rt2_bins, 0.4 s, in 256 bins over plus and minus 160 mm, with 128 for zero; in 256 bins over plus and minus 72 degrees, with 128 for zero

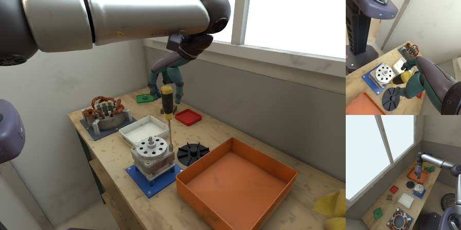R 507 -249 1124, -1 0 -100, -31 95 1, 53, tips 14 13 124, 23 81 126, 6 81 125, -10 41 61, -22 40 55. Base. Camera 221 -652 1360, 51 69 -51, 78 -62 -5

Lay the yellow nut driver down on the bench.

0 128 128 129 128 128 110 116 129 128 128 128 128 128 128 126 128 128 128 130 128 127 130 128 128 128
